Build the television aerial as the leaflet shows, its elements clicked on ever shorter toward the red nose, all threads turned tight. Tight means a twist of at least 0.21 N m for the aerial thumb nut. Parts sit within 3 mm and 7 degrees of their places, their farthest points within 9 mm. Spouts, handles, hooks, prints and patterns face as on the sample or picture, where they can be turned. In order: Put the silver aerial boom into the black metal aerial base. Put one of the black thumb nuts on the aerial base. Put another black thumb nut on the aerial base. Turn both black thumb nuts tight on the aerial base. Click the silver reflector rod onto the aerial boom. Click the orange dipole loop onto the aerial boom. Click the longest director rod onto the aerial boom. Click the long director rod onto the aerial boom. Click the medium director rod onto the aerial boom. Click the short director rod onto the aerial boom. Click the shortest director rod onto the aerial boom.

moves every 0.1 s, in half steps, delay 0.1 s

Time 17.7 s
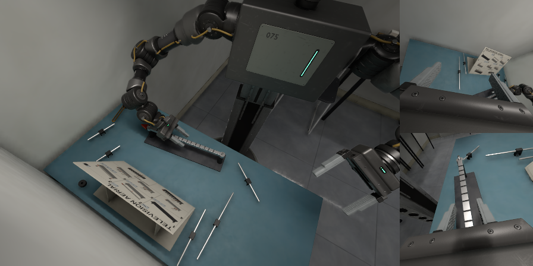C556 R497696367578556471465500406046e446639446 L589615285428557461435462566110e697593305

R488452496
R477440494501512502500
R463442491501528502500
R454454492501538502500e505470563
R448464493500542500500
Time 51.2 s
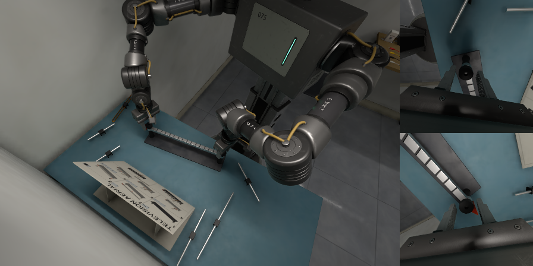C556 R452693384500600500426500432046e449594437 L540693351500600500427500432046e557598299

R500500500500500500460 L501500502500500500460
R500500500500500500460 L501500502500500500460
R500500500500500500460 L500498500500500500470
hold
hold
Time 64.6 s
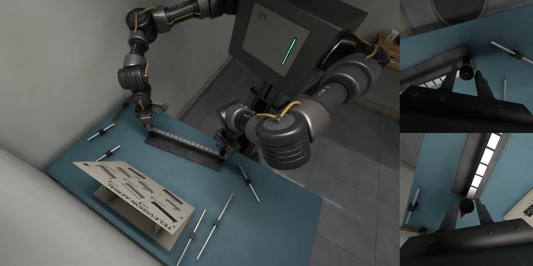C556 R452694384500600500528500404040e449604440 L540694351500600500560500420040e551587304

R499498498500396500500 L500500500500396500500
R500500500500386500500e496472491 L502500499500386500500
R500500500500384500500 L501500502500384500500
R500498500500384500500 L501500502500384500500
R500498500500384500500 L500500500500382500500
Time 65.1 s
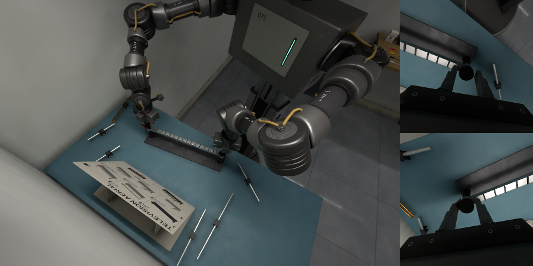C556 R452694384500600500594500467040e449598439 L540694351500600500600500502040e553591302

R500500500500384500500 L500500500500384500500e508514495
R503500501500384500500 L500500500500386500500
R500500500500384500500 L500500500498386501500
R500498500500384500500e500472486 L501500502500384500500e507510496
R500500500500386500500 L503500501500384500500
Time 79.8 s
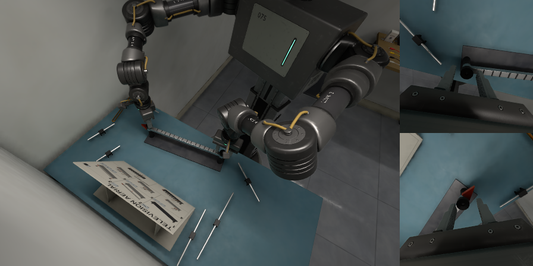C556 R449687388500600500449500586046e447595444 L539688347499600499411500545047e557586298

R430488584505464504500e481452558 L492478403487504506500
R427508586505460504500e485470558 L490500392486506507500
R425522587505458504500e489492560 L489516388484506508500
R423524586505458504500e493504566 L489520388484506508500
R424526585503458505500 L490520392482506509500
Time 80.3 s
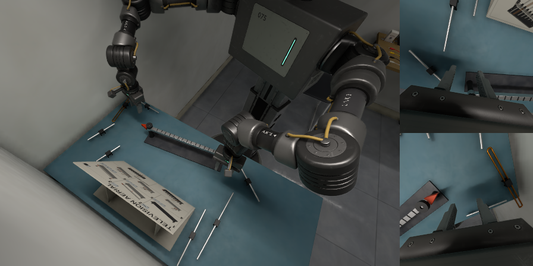C556 R431688410496600504423495564046e443589459 L536687320493599487413500549047e569582289

R427528586503458505500 L488520391482506509500e556522466
R427530586502458506500 L488522391483506511500e561530470
R430532579502462506500 L491526391485506510500
R438538569501470504500 L491532394485506510500
R452542555502482503500 L490536404487506509500e552538481
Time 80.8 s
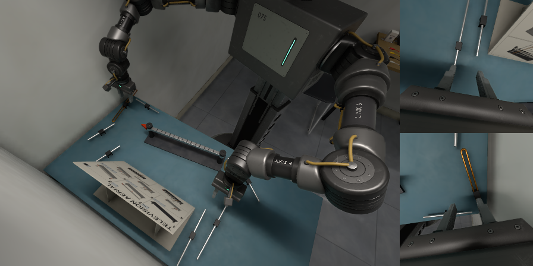C556 R414695429491600504408490538046e443591470 L534693296485596476415500553047e580587283

R471528533501492502500 L492532429490504507500e540540488
L496528453
L497516478
hold
hold
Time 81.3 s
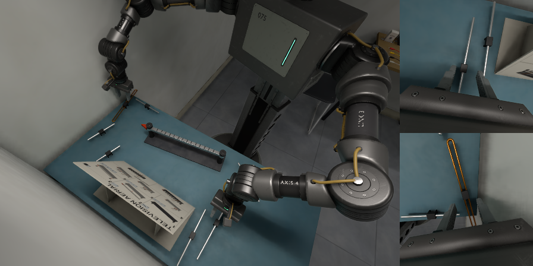C556 R409700434490599503406490532046e443593473 L532699282481594471417500555047e588594280

hold
hold
L499522496500496500488
L498542494
L499556496502496499500
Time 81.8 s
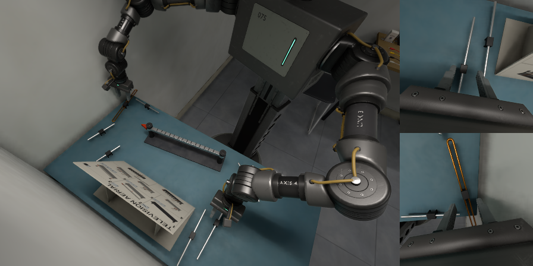C556 R410700434490599503406490532046e443593473 L532702282481594471416500554047e588595280

L499554498
L500544500
L500528500
L500512500
hold
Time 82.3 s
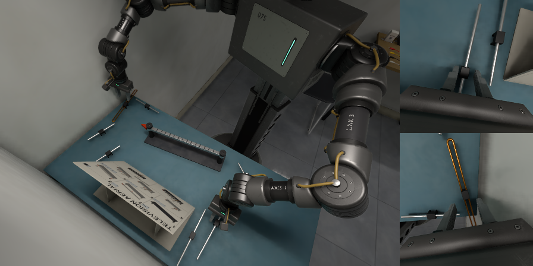C556 R409700434490599503406490532046e443593473 L532713281482594471415500553035e586604283

hold
hold
L500500500500500500465
hold
hold
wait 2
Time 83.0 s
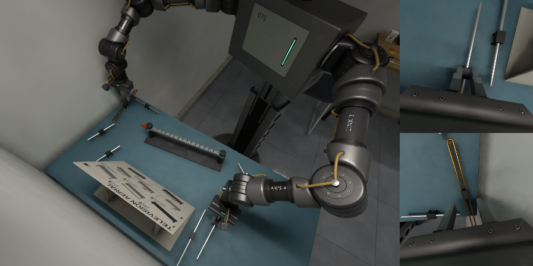C556 R409700434490599503406490532046e443593473 L532713281482594471415500553018e586604283

hold
L501486502
L500460507
L499430517
L499406532500496500500e495440492
L496402553500494500500e478438500
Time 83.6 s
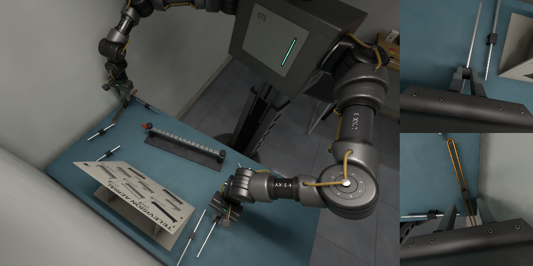C556 R410700434490599504406489532046e443593473 L532701285482594471415500552018e587596281

L493414576500492500500e457446511
L491436596499492498500e434462524
L490454609499490498500e417480537
L490468616499490498500e402484552
R500500500 L489474619502492499500e392470568
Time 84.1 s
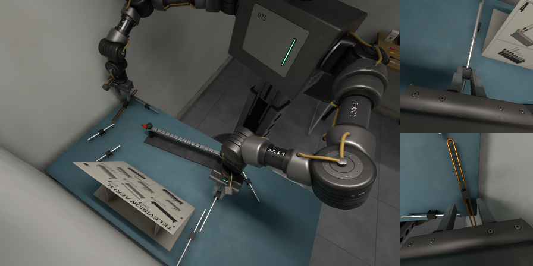C556 R409700434490599504406490532046e443593473 L530685308484594469411500546018e571587288

L489476619502492499500e381452585
L493478617502492499500e382450601
L491476618500492500500e387448616
L494486619499492498500e401466622
L492500615500492500500e416488619
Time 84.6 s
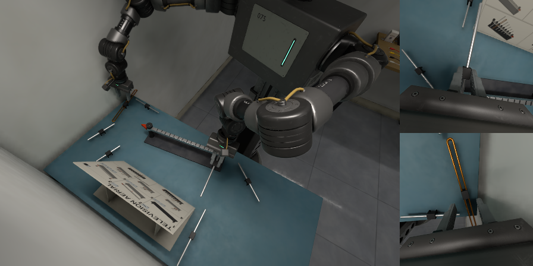C556 R409700434490599503406490532046e443594473 L528680334485594469409500541018e548578307

L494528604500492500500e434522607
Re501498502 L494540578500494500500
L497542550
L498528525
hold
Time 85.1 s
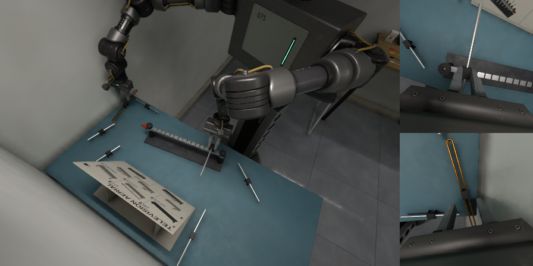C556 R409700434490599503406490532046e443594473 L527687355488594467407500536018e533583332

L501504502
hold
hold
L500502500
L499506498
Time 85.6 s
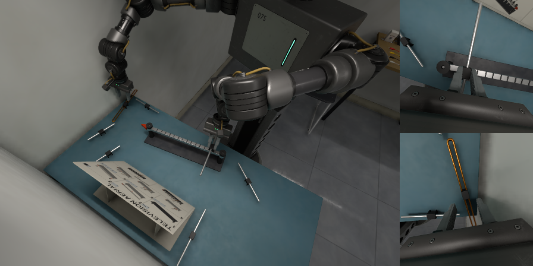C556 R409700434490599503406490532046e443594473 L527688355487594468407500536018e533584332

L501510497
L501512497
L502512499
L500512500
L500512500
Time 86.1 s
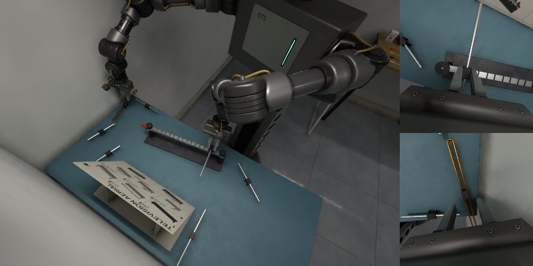C556 R409700434490599503406490532046e443594473 L527691355487594468407500536018e533586332

L500512500
L500510500
L503510501
L503512501
L503516501502500499500
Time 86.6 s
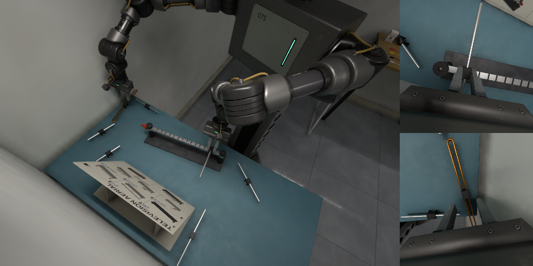C556 R410700434490599503406490532046e443594473 L527693355487594467407500536018e533588332

L504518499
L506522501
L506528501
L507532500
L499500498500500500500
hold
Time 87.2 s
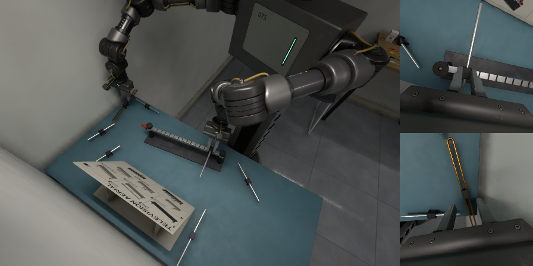C556 R410700435490599503406489532046e443594473 L527693355487594468407500536018e533589332

hold
L500500500500500500500
hold
hold
L502498499
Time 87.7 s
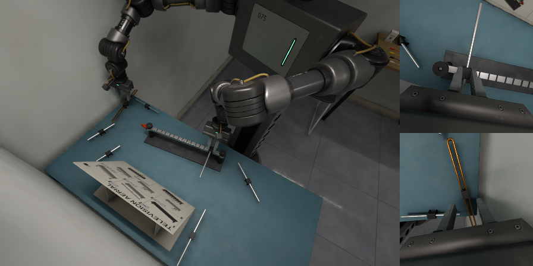C556 R410700434490599503406490532046e443594473 L527693355488594468407500536018e533589332

L502494499
hold
hold
hold
L503500501
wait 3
L500500500
hold
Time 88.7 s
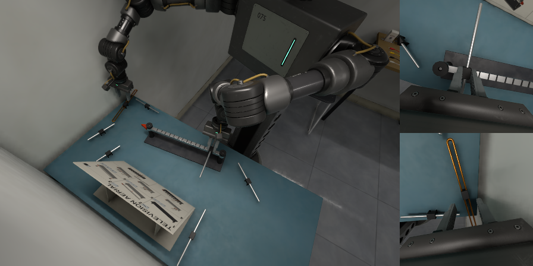C556 R409700434490599503406490532046e443594473 L527693355488594468407500536018e533589332

hold
hold
L502500499500500500516
hold
hold
hold
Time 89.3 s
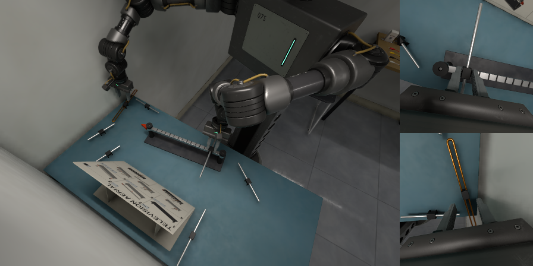C556 R409700434490599503406490532046e443594473 L527693355488594468407500536031e533589332

L500494500
L498470494
L497446481
L492430455502500503500
L487434429503502505500
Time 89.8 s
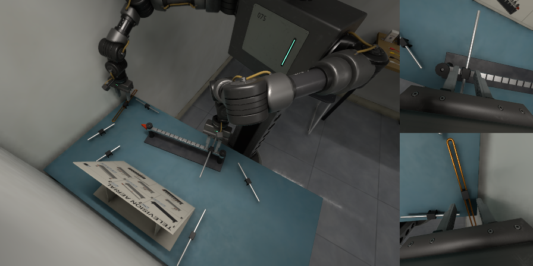C556 R409700434490599503406490532046e443594473 L526686353487594468407500536034e535580327

L484452406503504508500
L481474393504504509500
L479490387504504509500e580482400
L479498387504504509500e586490406
L480500389504504509500e592500411
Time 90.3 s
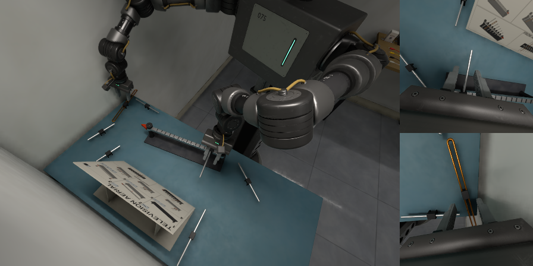C556 R410700434490599503406490532046e443594473 L521677328480594472408492539034e553572302

L479498387504504509500e604522411
L479498387504504509500
L482500388504506509500
L481502386505506511500
L480506389505506511500
